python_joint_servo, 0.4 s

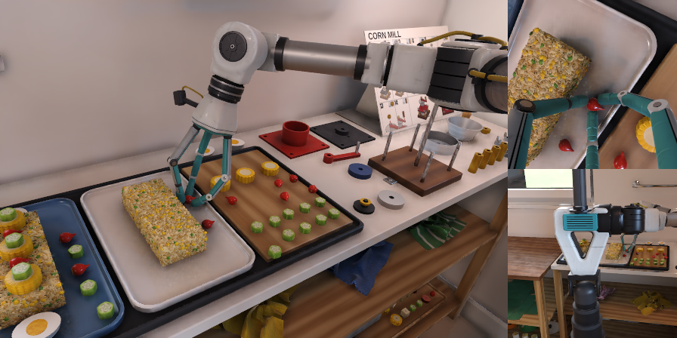R joints 79 49 -79 80 -85 76 -55, 621 -172 26, 4 32 -95, -11 -94 -32, 15, tips 0 -13 200, 13 7 199, -12 7 199. Torso joints 277. Camera 112 162 458, 61 -60 -51, -66 -75 9
arm.servo_j([1.385, 0.851, -1.379, 1.401, -1.489, 1.318, -0.962])
arm.gripper.move(0.015)
arm.move_thumb(0.000, -0.013, 0.200)
arm.move_index(0.013, 0.007, 0.199)
arm.move_middle(-0.012, 0.007, 0.199)
torso.move(0.277)

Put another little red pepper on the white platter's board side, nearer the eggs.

arm.servo_j([1.384, 0.851, -1.379, 1.398, -1.489, 1.317, -0.965])
arm.gripper.move(0.021)
arm.move_thumb(0.000, -0.016, 0.200)
arm.move_index(0.016, 0.009, 0.199)
arm.move_middle(-0.015, 0.009, 0.199)
